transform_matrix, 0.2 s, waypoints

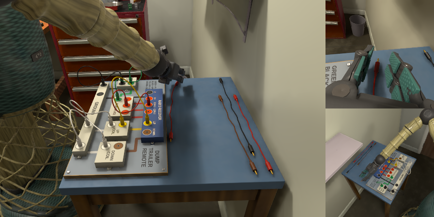R 686 153 48, 15 80 -58, 98 -18 0, 36. Camera 850 -689 493, -21 79 -58, 97 23 -3
matrix: 0.107 0.983 0.150 0.686 0.570 -0.185 0.800 0.153 0.814 0.000 -0.580 0.048; gripper: 0.036

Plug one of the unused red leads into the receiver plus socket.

matrix: 0.111 0.981 0.160 0.685 0.571 -0.195 0.797 0.154 0.813 0.002 -0.582 0.047
